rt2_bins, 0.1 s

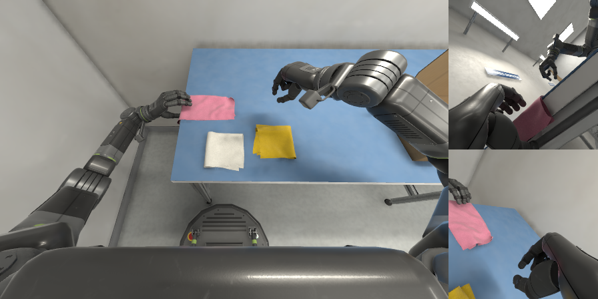R 497 -166 911, 25 14 -96, 84 46 29, 4, tips 15 33 124, 16 60 126, 6 43 74, -10 40 66, -21 39 59. L 546 148 791, 20 -92 -35, 0 36 -93, 61, tips 15 -9 124, 21 -85 126, 4 -85 125, -13 -86 122, -28 -87 109. Base. Head 0 54. Camera 141 0 1249, 45 0 -89, 0 -100 0

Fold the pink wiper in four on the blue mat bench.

0 128 128 128 128 128 128 245 128 128 128 128 128 128 128 128 128 128 128 128 128 128 128 127 129 130 128 128 128 91 128 128 128 128 128 128 128 128 128 128 128 128 128 128 128 128 128 128 128 128
